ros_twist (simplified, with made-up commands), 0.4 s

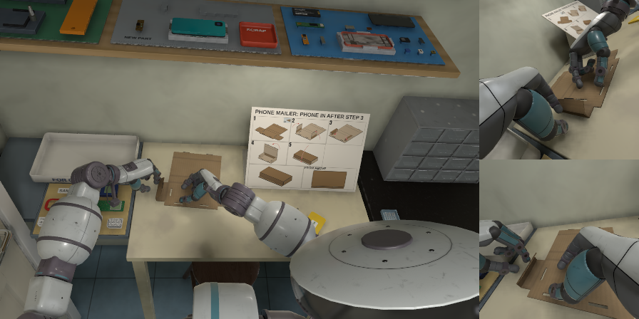R 682 287 21, 1 71 -70, 100 -3 -1, 20, tips 22 30 153, 22 86 155, 9 54 93. L 704 405 31, 24 -25 -94, -63 69 -35, 7, tips 22 -38 153, 24 -76 155, 9 -54 93. Base. Camera -101 236 1122, 65 -10 -75, -2 -99 11

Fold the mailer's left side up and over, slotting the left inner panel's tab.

right_twist: {linear: {x: 0.000, y: 0.000, z: 0.000}, angular: {x: 0.00, y: 0.00, z: 0.00}}
right_gripper: {position: 0.021}
right_thumb: {thumb_x: 0.000, thumb_y: 0.000, thumb_z: 0.000}
right_index: {index_x: 0.000, index_y: 0.000, index_z: 0.000}
right_middle: {middle_x: 0.000, middle_y: 0.000, middle_z: 0.000}
left_twist: {linear: {x: -0.007, y: -0.040, z: 0.004}, angular: {x: -0.32, y: -0.30, z: -0.01}}
left_gripper: {position: 0.008}
left_thumb: {thumb_x: 0.000, thumb_y: 0.000, thumb_z: 0.000}
left_index: {index_x: 0.002, index_y: -0.003, index_z: -0.001}
left_middle: {middle_x: 0.000, middle_y: 0.000, middle_z: 0.000}
cmd_vel: {linear: {x: 0.000, y: 0.000}, angular: {z: 0.000}}
